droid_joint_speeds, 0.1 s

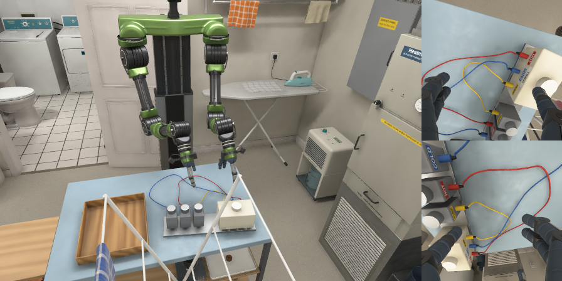R joints -21 19 101 -9 -78 -149, 604 -13 1029, 4 22 -98, -99 13 -1, 91, tips 0 -55 145, 12 53 146, -12 53 146. L joints -9 20 102 -12 -79 -165, 635 156 1038, 7 0 -100, 99 14 7, 126, tips 0 72 146, 12 -71 146, -12 -71 147. Torso joints 711. Base. Camera 1575 -203 1889, -80 23 -55, 25 97 4

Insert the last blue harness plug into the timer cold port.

[0.00, -0.01, 0.01, 0.00, 0.00, 0.00, 0.28, 0.000, 0.000, 0.000, 0.000, 0.000, 0.000, 0.000, 0.000, 0.000, 0.00, -0.01, 0.01, 0.00, -0.01, 0.00, 0.00, 0.000, 0.000, 0.000, 0.000, 0.000, 0.000, 0.000, 0.000, 0.000, 0.000, 0.000, 0.000, 0.00]
